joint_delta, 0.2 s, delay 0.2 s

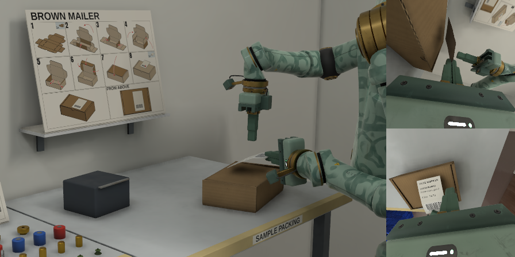R joints 70 35 -73 107 109 -118 109, 445 -137 945, 2 2 -100, -2 -100 -2, 0. L joints -13 4 -38 113 11 -12 80, 368 -62 914, 77 -63 -9, 10 -1 99, 0. Torso joints 358. Base. Camera -97 1425 1280, 41 -89 -19, -91 -42 1

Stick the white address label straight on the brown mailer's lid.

R498465495464484505496500 L520513501472510524502499 B500500500
